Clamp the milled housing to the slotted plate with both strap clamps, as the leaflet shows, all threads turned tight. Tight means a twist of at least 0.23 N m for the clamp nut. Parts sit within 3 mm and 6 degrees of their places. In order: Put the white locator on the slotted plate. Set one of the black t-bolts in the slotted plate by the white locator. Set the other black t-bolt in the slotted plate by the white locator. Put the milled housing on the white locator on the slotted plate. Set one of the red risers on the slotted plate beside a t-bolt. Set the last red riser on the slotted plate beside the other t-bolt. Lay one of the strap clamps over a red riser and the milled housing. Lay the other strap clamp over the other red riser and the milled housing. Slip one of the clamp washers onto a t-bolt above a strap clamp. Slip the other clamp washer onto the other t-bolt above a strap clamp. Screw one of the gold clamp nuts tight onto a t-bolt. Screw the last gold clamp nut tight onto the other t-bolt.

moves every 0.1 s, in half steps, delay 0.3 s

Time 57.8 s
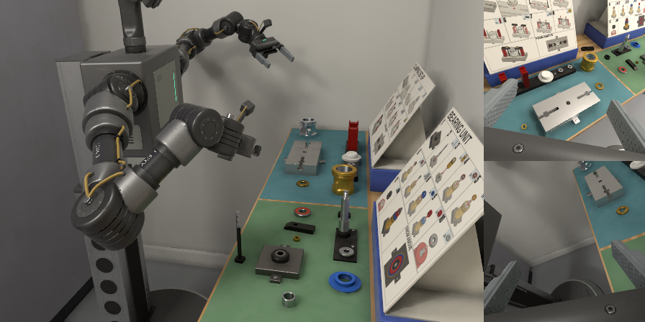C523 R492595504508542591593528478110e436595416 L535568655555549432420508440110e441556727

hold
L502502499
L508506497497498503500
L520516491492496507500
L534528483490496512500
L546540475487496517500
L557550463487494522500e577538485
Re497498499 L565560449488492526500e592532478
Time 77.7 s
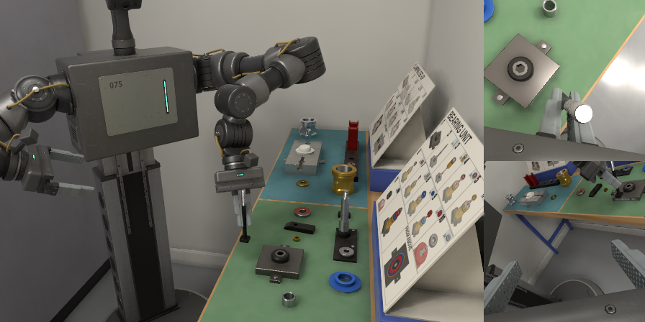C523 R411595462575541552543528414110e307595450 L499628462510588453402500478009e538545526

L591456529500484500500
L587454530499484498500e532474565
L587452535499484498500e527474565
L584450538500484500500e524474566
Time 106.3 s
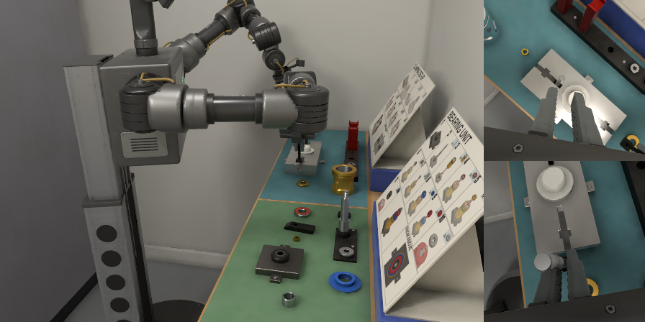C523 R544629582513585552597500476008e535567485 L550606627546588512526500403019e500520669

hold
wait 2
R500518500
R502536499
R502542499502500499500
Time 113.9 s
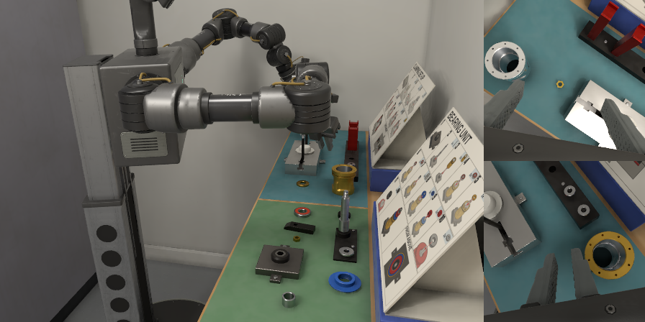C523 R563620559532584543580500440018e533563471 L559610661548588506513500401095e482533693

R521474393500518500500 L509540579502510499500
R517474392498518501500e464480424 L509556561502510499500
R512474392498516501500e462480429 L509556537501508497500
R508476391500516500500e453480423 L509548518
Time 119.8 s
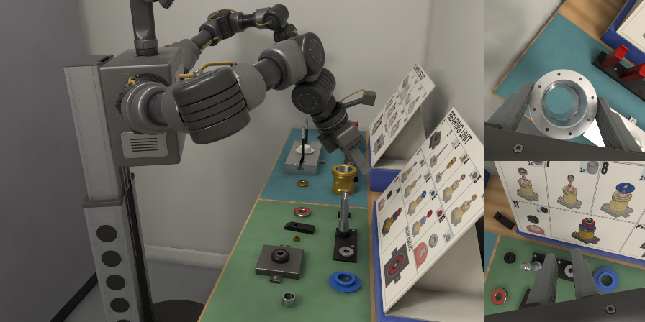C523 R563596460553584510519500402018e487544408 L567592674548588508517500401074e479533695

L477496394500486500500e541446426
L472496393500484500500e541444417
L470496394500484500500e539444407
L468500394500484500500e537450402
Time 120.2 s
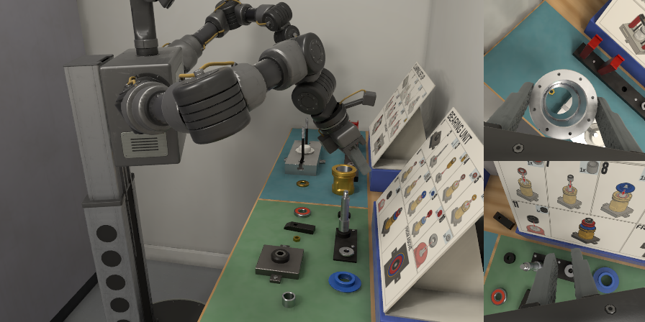C523 R563596460553584510519500402018e487544408 L564591651547587514528500404074e488522682

L469510401500482500500e532454395
L474536422500480500500e538476404
L480562450500480500500e545508424
L489572476e542530457
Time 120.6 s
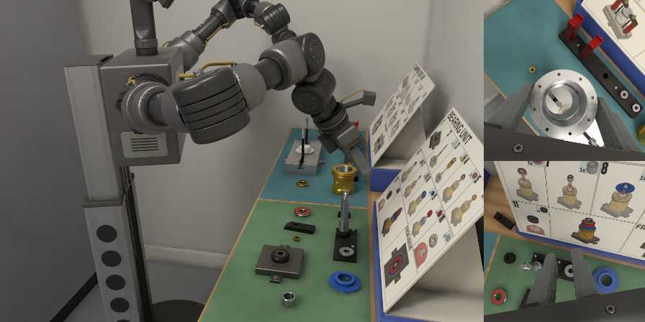C523 R563596460553584510519500402018e487544408 L559591629545587519539500408074e497511664

L495570493498494501500e535538479
L498564501e530540489
L496560501
L497550499
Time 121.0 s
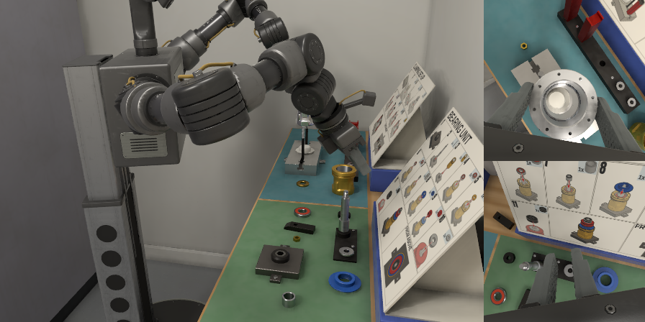C523 R563596460553584511519500402018e487544408 L555603617542587525550500413074e506511648

L497540497
L499526498
L498512501
hold
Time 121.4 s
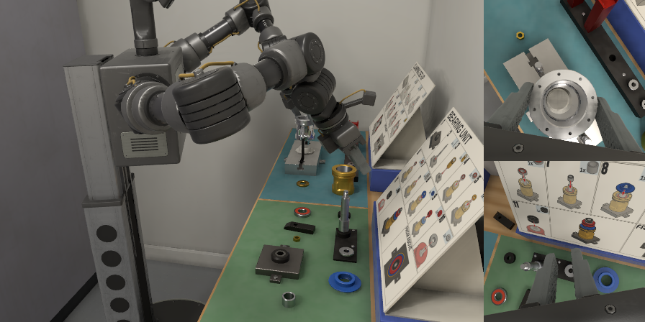C523 R563596460553584510519500402018e487544408 L555616617542587525551500414074e512519646

hold
hold
hold
hold
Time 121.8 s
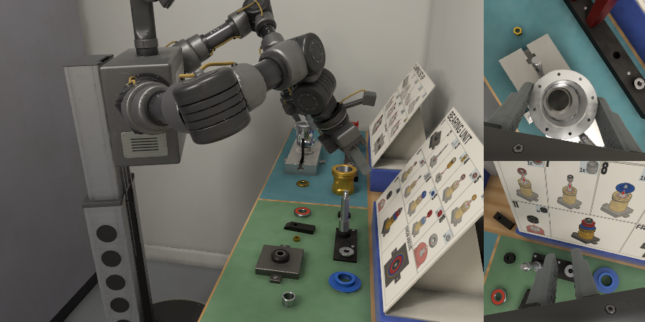C523 R563596460553584510519500402018e487544408 L554620617542588525551500414074e513522646

L500498500
L500500500502500499500
L500504500
L499504498
L497504499
L498504501
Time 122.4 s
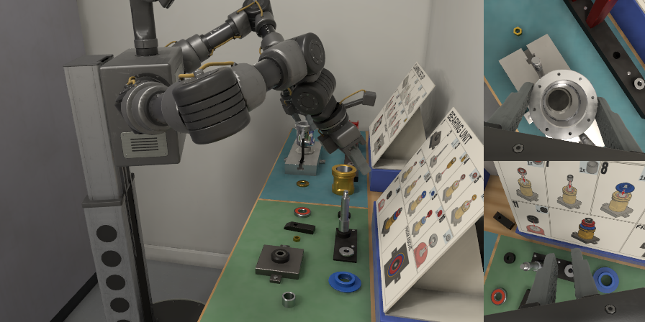C523 R563596460553584510519500402018e487544408 L555620617542587525551500414074e514522645

L498504501
L498504501
L499504498
L499502498
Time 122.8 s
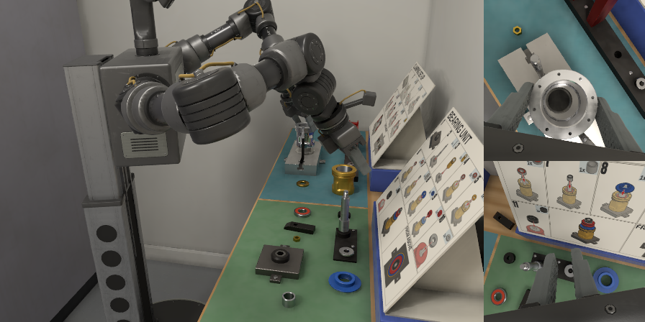C523 R563596460553584510519500402018e487544408 L555622617542587525551500414074e514523645

L497500499
L498500501
L498502501
L500504500
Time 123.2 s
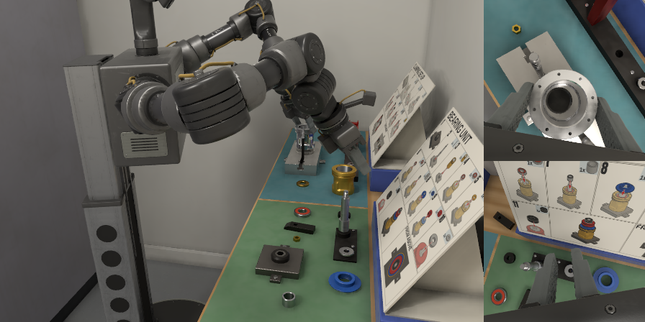C523 R563596460553584510519500402018e487544408 L555623617542587525551500414074e515524645

L500506500
L500506500
L497504499
L497504499
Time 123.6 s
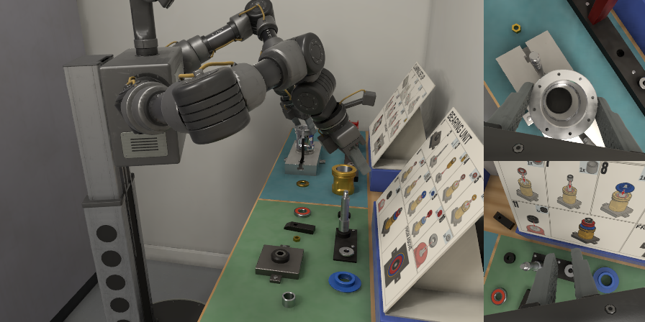C523 R563596460553584510519500402018e487544408 L555624617542587525551500414074e515525645

L498504501
L500504500
hold
hold
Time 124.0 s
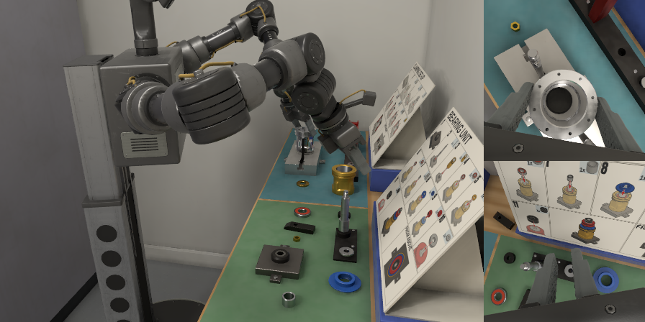C523 R563596460553584510519500402018e487544408 L555626617542587525551500414074e516526645

L498498501
hold
hold
hold
hold
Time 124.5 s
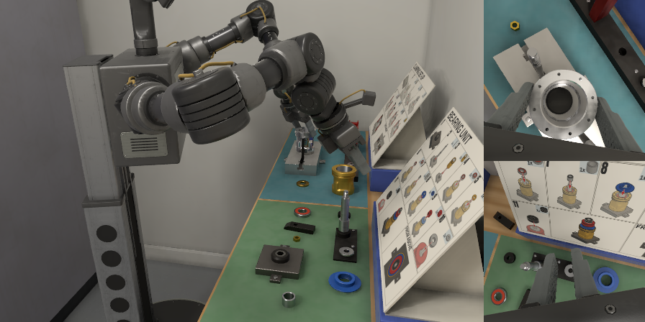C523 R563596460553584510519500402018e487544408 L555626617542587525551500414074e516527645

hold
hold
hold
L500500500500500500510
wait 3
L497494499
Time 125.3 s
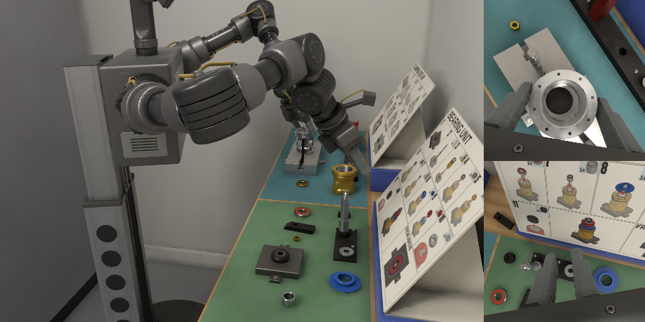C523 R563596460554584510519500402018e487544408 L555626617542587525551500414083e516527645

L492476496
L490460495
L487454494
L487460494
L495476498
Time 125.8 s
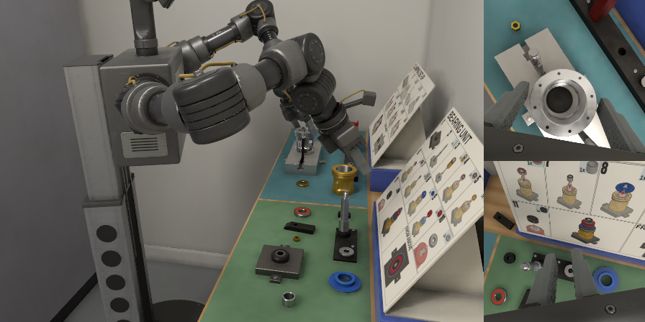C523 R563596460553584510519500402018e487544408 L554624616542587525551500414084e515525645

hold
hold
L500502500
hold
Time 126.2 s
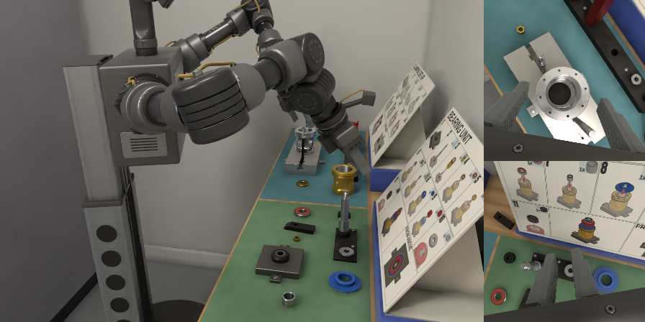C523 R563596460554584510519500402018e487544408 L552616615542587525551500414084e512520645

hold
hold
L499500498
hold
hold
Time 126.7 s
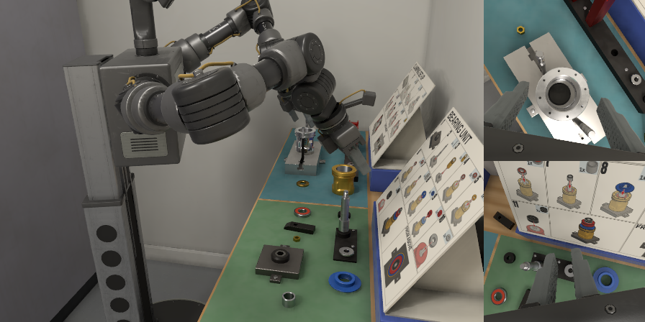C523 R563596460554584510519500402018e487544408 L552616615542587525551500414084e513520645

L503498501500502500484
L514486510500510500500
L529470521500520500464
L544460533500528500500
L556460544499532498480e462494573
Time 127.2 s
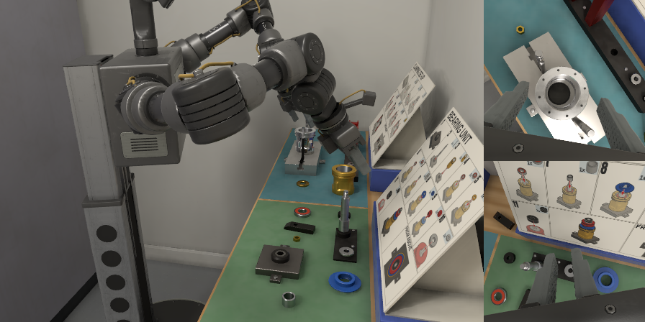C523 R563596460554584510519500402018e487544408 L552616615542587525551500414084e513520645

L566470553499532498500e466510576
L574480558499532498500e475538579
L577492561499530498500e483550570
L579500565499530498500e485542554
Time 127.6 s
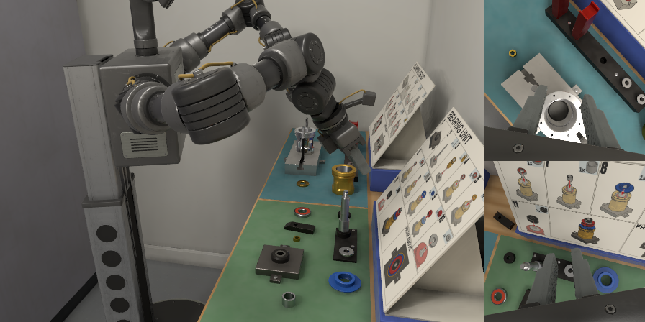C523 R563596460554584511519500402018e487544408 L561609621546587517534500406042e507518657

L576502564499530498500
L574502563501530497500
L570510558501532497500
L561524552499534498500
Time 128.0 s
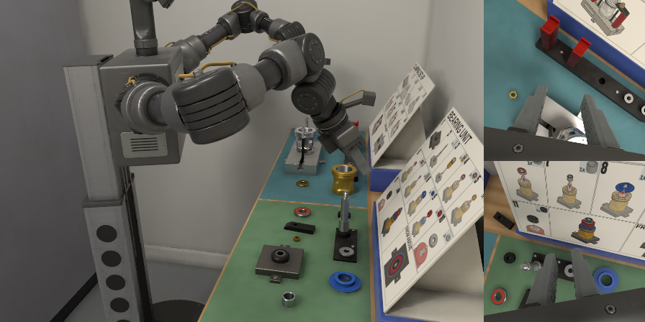C523 R563596460553584510519500402018e487544408 L577607634549587506512500401042e502526671

L553540541499534498500
L544548527499530498500e516550503
L530546513499518498500e517550500
L520538501e513532495
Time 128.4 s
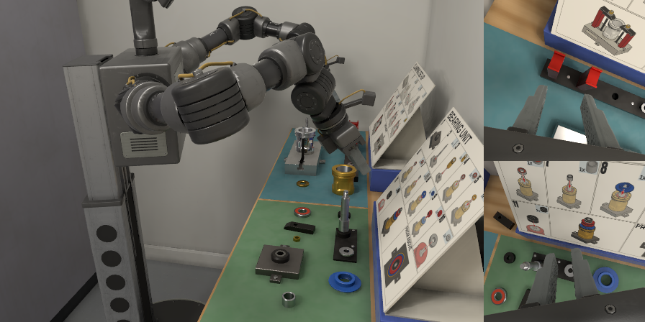C523 R563596460554584510519500402018e487544408 L591609647549587495489500401042e502533675

L512522498501502497500e511518494
L505510496e507508495
hold
hold
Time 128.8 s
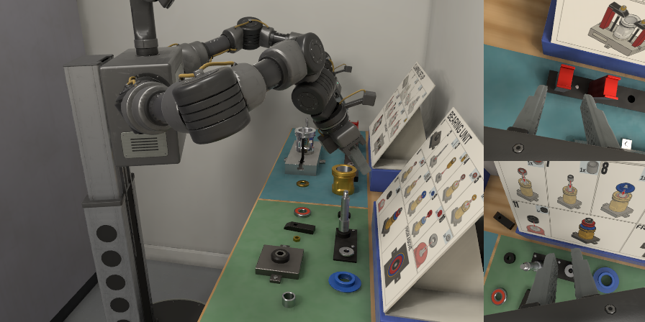C523 R563596460553584510519500402018e487544408 L598619651549586487475499403042e506542675

hold
L506520500
L512540498498500501497
L514544497
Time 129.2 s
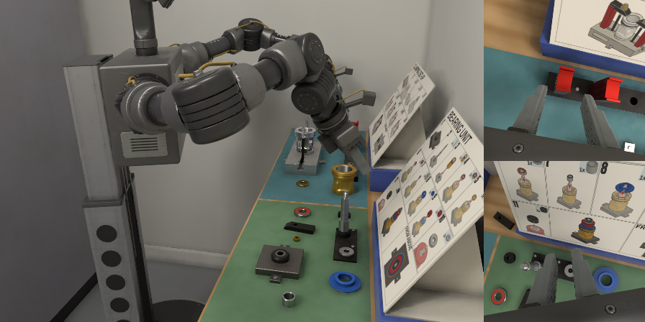C523 R563596460554584510519500402018e487544408 L599620650549586487475500403042e506543674

L514536497
L513530495
L511530496500500500496
L511528496
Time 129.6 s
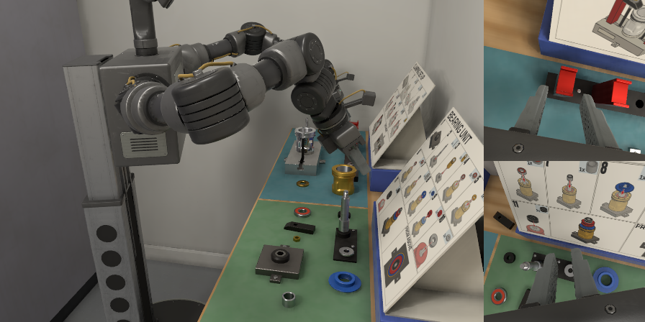C523 R563596460553584510519500402018e487544408 L601626650549586487475499403039e509547673

L509526497
L506516498
hold
hold
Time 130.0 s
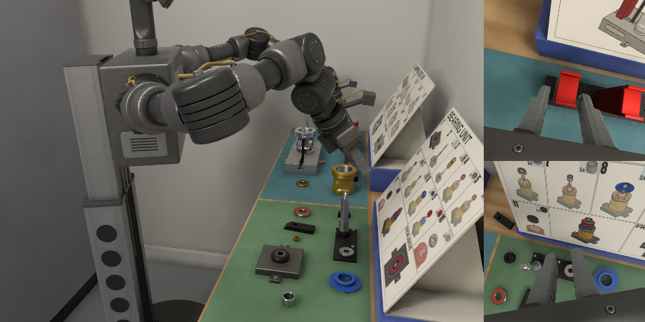C523 R563596460554584510519500402018e487544408 L604633649549586487475499403035e511552670

L500498500502500499497
hold
L500500500500500500500
hold
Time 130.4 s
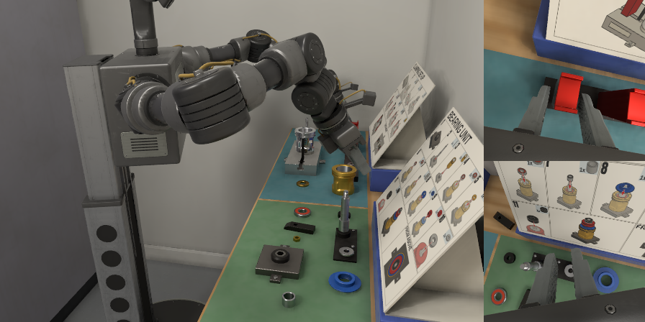C523 R563596460553584510519500402018e487544408 L604635649549586487475499403035e512553669

L498500501500500500468
hold
L500500500
hold
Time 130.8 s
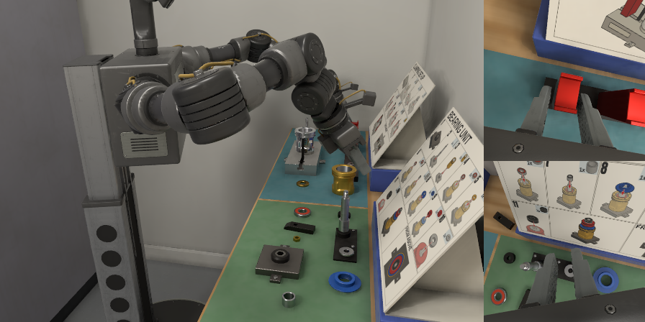C523 R563596460553584510519500402018e487544408 L605635649549586487475500403032e512553669

hold
hold
L500482500
L496466499
L480450497
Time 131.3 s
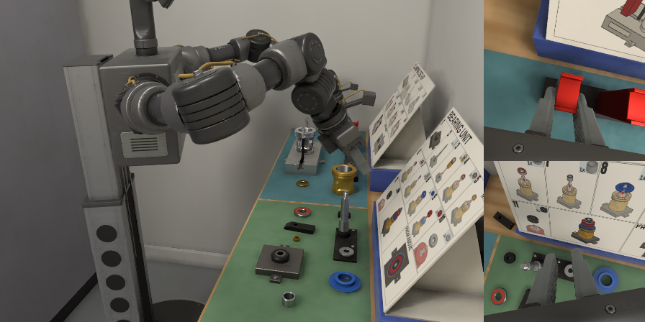C523 R563596460554584510519500402018e487544408 L604635649549586487475500403021e512553669

L457448492
L431454486
L411466483
L400480481e442472557
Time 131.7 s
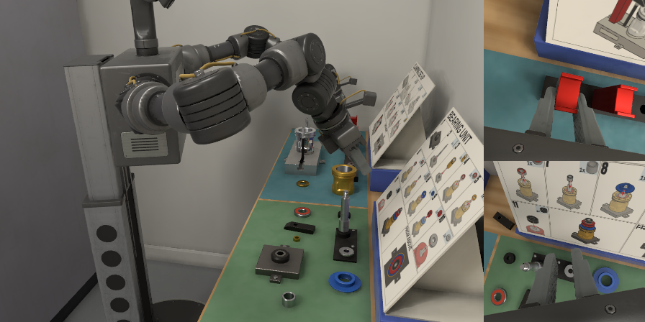C523 R563596460553584510519500402018e487544408 L602628649549586487475500403021e510549671

L399486479498500501500e442478553
L396486478e448482544
L399484479e450486539
L406492481e456492533
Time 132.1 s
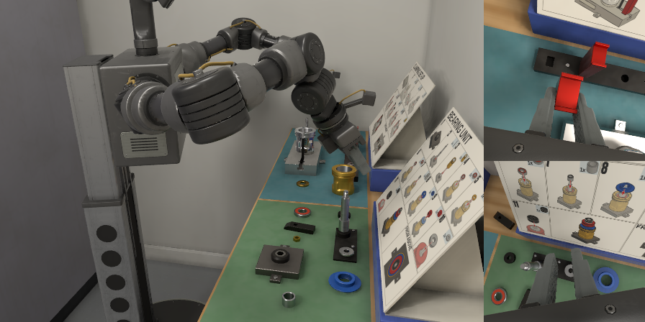C523 R563596460553584510519500402018e487544408 L583621645549586487475500403021e500542682

L417504483e466496525
L448520491e484508514
L477530495
L495526498
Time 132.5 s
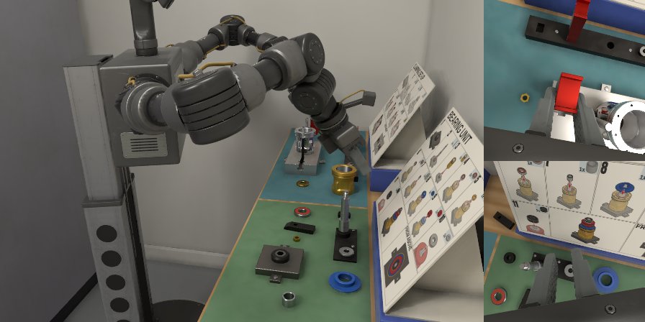C523 R563596460553584511519500402018e487544408 L563619640549586487475500403021e489540691

L499514498
hold
hold
L498498501
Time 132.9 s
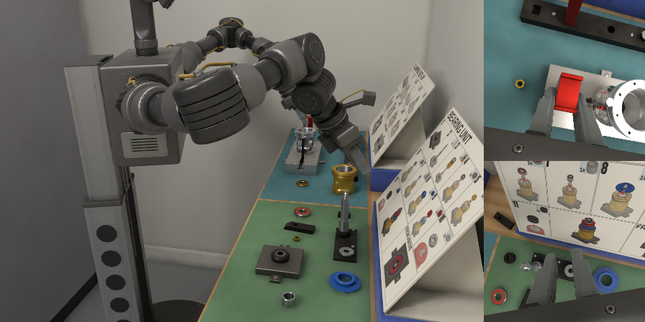C523 R563596460553584510519500402018e487544408 L558624640549586487475499403021e487542693

hold
hold
hold
hold
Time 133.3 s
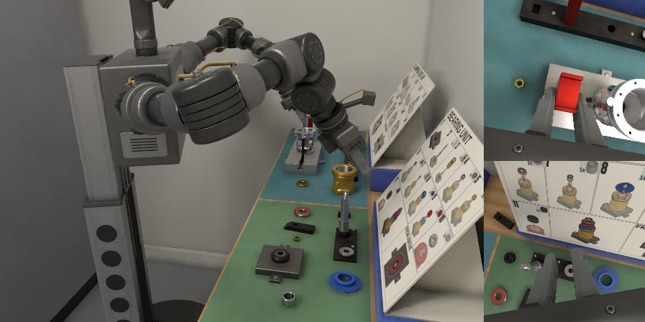C523 R563596460554584510519500402018e487544408 L558625639549586487475499403021e487542693

L498500501
L500504500502500499500
L500506500
L499506498
L497506499
L497506499
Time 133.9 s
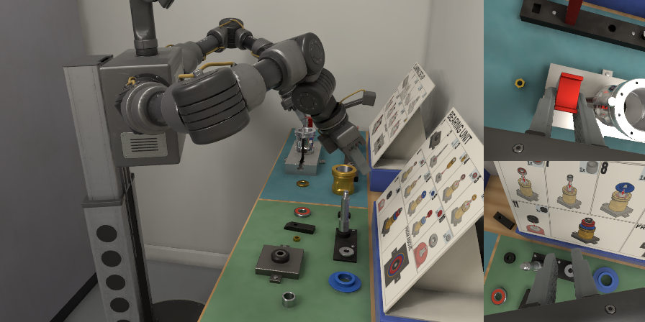C523 R563596460554584510519500402018e487544408 L558625640549586487475500403021e487542693

L500506500
L500504500
L500502500
L500502500
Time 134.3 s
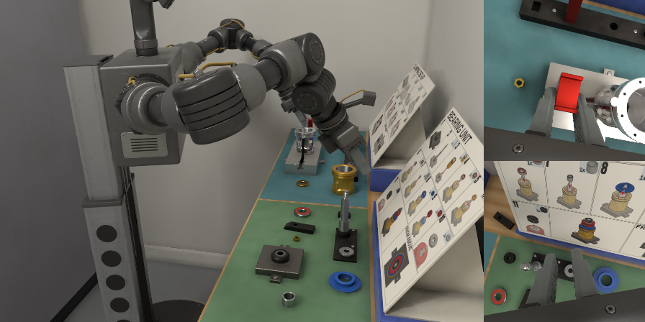C523 R563596460553584510519500402018e487544408 L558627639549586488475500403021e488543693

L500504500
L498504501
L498504501
L500506500
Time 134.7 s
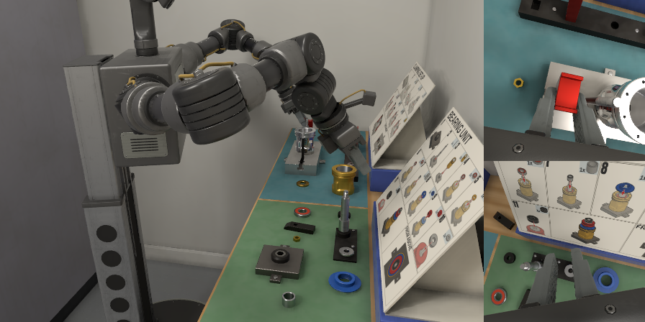C523 R563596460553584510519500402018e487544408 L558628639549586488475500403021e488544693

L500506500
hold
L498500501
hold
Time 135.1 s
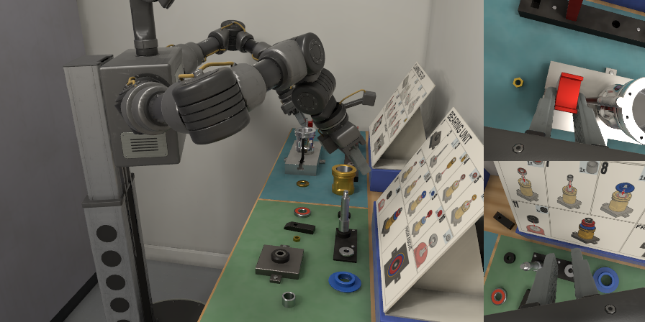C523 R563596460553584510519500402018e487544408 L558629639549586487475500403021e488545693

hold
L500502500500500500510
hold
hold
hold
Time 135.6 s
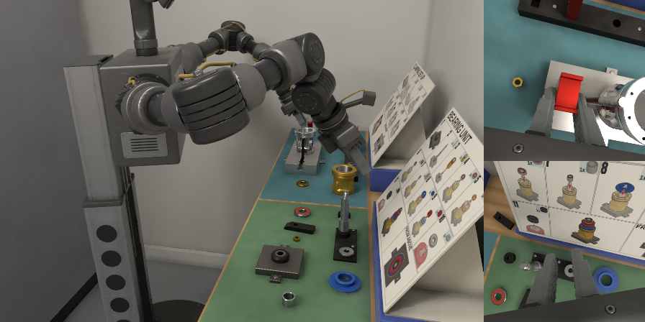C523 R563596460554584510519500402018e487544408 L558630640549586487475500403021e488545693

L496490501
L488474502
L482460504
L480454505
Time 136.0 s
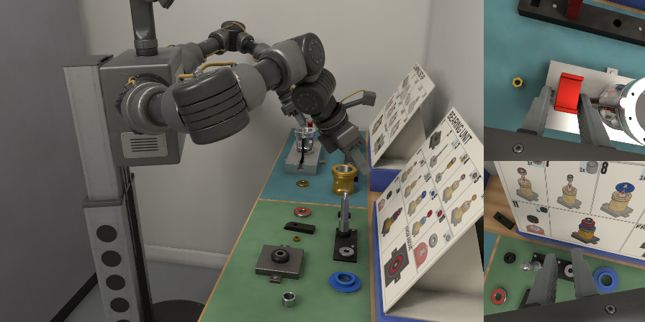C523 R563596460553584510519500402018e487544408 L558630640549586487475500403031e489545693

L480456505
L484464504e482474504
L491476503
hold
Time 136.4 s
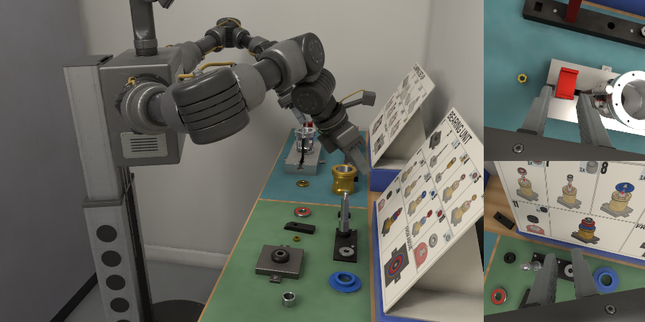C523 R563596460554584510519500402018e487544408 L555622640549586487475500403031e485542694

L498498501
hold
hold
L520482495500500500504
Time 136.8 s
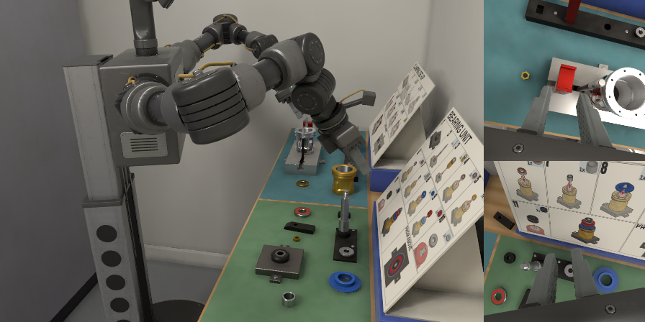C523 R563596460553584510519500402018e487544408 L553618641549586487475500403031e482538695

L542462491500500500510
L561448487
L573448484
L585464482
L591486482501498502500e558486443
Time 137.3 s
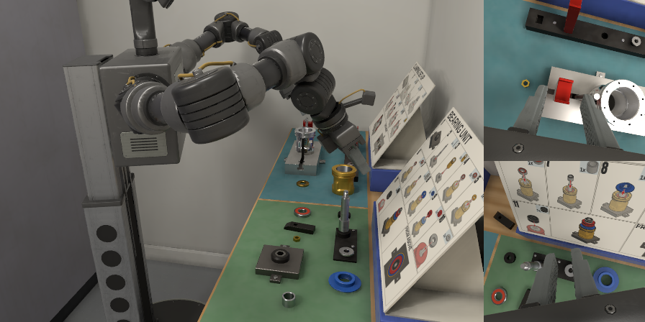C523 R563596460554584510519500402018e487544408 L558612640549586487475500403041e484536693

L593510481e563500439
L589530481e562516442
L577546483
L564552488
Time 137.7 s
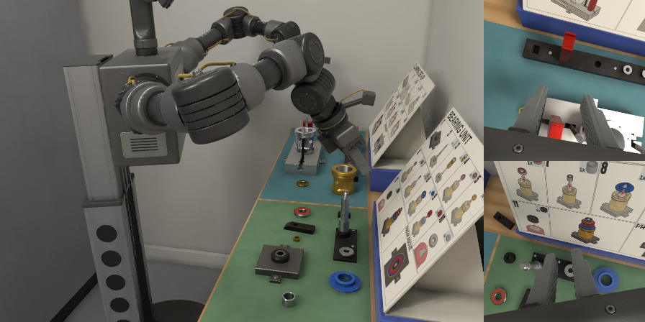C523 R563596460554584510519500402018e487544408 L577606636548587488475500403041e494532683

L542548493
L524538496
L510522499
L504512499
